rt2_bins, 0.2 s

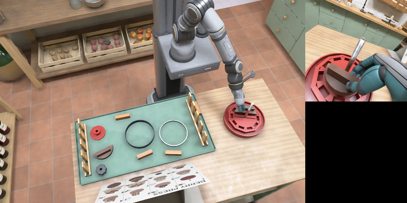R 464 179 88, 11 34 -93, 92 -38 -3, 11, tips 13 26 104, 19 50 106, 5 50 105. Base. Camera 939 -334 1128, -51 8 -85, 24 97 -5

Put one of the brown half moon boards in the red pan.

0 128 128 124 129 127 128 255 128 128 128 128 128 128 128 128 128 128 128 128
